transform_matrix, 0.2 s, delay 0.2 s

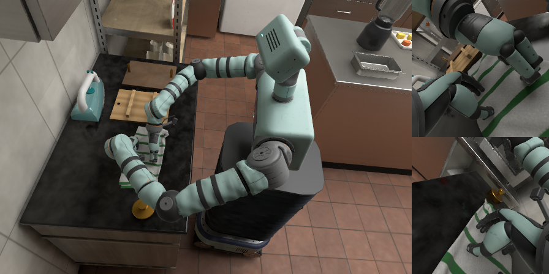R 463 76 13, 0 0 -100, -8 100 0, 35, tips 13 15 104, 18 63 105, 4 63 105. L 553 82 13, 0 0 -100, -8 100 0, 36, tips 13 -15 104, 18 -63 105, 4 -63 105. Base. Camera 277 650 935, -1 -62 -79, -98 -15 12
right matrix: -0.997 -0.078 -0.004 0.463 -0.078 0.997 -0.002 0.076 0.004 -0.001 -1.000 0.013; gripper: 0.035; thumb: 0.013 0.015 0.104; index: 0.018 0.063 0.105; middle: 0.004 0.063 0.105
left matrix: -0.997 -0.080 0.001 0.553 -0.080 0.997 -0.004 0.082 -0.001 -0.004 -1.000 0.013; gripper: 0.036; thumb: 0.013 -0.015 0.104; index: 0.018 -0.063 0.105; middle: 0.004 -0.063 0.105
base: 0.000 0.000 0.000

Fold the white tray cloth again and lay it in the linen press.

right matrix: -0.997 -0.078 -0.005 0.464 -0.078 0.997 -0.006 0.075 0.005 -0.005 -1.000 0.009; gripper: 0.022; thumb: 0.012 0.022 0.105; index: 0.018 0.056 0.106; middle: 0.004 0.057 0.105
left matrix: -0.997 -0.077 -0.001 0.553 -0.077 0.997 -0.002 0.083 0.001 -0.002 -1.000 0.011; gripper: 0.023; thumb: 0.013 -0.021 0.104; index: 0.018 -0.055 0.105; middle: 0.004 -0.056 0.105
